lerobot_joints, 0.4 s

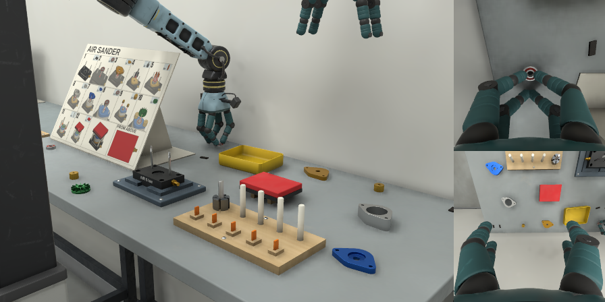R joints 99 54 -98 112 -85 88 148, 444 -200 1214, 0 0 -100, 0 100 0, 112, tips 19 -66 131, 19 66 131, -19 66 131, -19 -66 131. L joints 62 16 -104 29 -84 56 -165, 564 245 901, 0 0 -100, -100 0 0, 9, tips 19 14 129, 19 -11 129, -19 -5 132, -19 5 132. Torso joints 932. Base. Camera -315 -682 1258, 68 68 -29, 71 -71 -1
{"right_j1.pos": 98.9, "right_j2.pos": 53.8, "right_j3.pos": -97.5, "right_j4.pos": 111.7, "right_j5.pos": -85.3, "right_j6.pos": 87.7, "right_j7.pos": 147.5, "right_grip.pos": 100, "right_thumb_x.pos": 18.6, "right_thumb_y.pos": -65.9, "right_thumb_z.pos": 131.1, "right_index_x.pos": 18.6, "right_index_y.pos": 65.7, "right_index_z.pos": 131.2, "right_middle_x.pos": -18.6, "right_middle_y.pos": 65.7, "right_middle_z.pos": 131.2, "right_ring_x.pos": -18.6, "right_ring_y.pos": -65.7, "right_ring_z.pos": 131.2, "left_j1.pos": 62.4, "left_j2.pos": 15.8, "left_j3.pos": -104.1, "left_j4.pos": 29.0, "left_j5.pos": -84.4, "left_j6.pos": 56.0, "left_j7.pos": -165.2, "left_grip.pos": 8, "left_thumb_x.pos": 18.6, "left_thumb_y.pos": 13.8, "left_thumb_z.pos": 129.2, "left_index_x.pos": 18.6, "left_index_y.pos": -11.2, "left_index_z.pos": 128.9, "left_middle_x.pos": -18.6, "left_middle_y.pos": -5.0, "left_middle_z.pos": 131.6, "left_ring_x.pos": -18.6, "left_ring_y.pos": 5.2, "left_ring_z.pos": 131.6, "t1.pos": 932.1, "forward.pos": 0.0, "left.pos": 0.0, "turn_left.pos": 0.0}

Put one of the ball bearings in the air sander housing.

{"right_j1.pos": 98.9, "right_j2.pos": 54.0, "right_j3.pos": -97.5, "right_j4.pos": 111.9, "right_j5.pos": -85.3, "right_j6.pos": 87.7, "right_j7.pos": 147.6, "right_grip.pos": 100, "right_thumb_x.pos": 18.6, "right_thumb_y.pos": -65.8, "right_thumb_z.pos": 131.2, "right_index_x.pos": 18.6, "right_index_y.pos": 65.7, "right_index_z.pos": 131.2, "right_middle_x.pos": -18.6, "right_middle_y.pos": 65.7, "right_middle_z.pos": 131.2, "right_ring_x.pos": -18.6, "right_ring_y.pos": -65.7, "right_ring_z.pos": 131.2, "left_j1.pos": 73.2, "left_j2.pos": 28.7, "left_j3.pos": -108.0, "left_j4.pos": 60.4, "left_j5.pos": -90.6, "left_j6.pos": 59.9, "left_j7.pos": -141.4, "left_grip.pos": 0, "left_thumb_x.pos": 18.6, "left_thumb_y.pos": 4.8, "left_thumb_z.pos": 125.9, "left_index_x.pos": 18.6, "left_index_y.pos": 3.7, "left_index_z.pos": 121.9, "left_middle_x.pos": -18.6, "left_middle_y.pos": 17.9, "left_middle_z.pos": 118.6, "left_ring_x.pos": -18.6, "left_ring_y.pos": -17.7, "left_ring_z.pos": 118.5, "t1.pos": 932.3, "forward.pos": -0.1, "left.pos": 0.0, "turn_left.pos": 0.0}
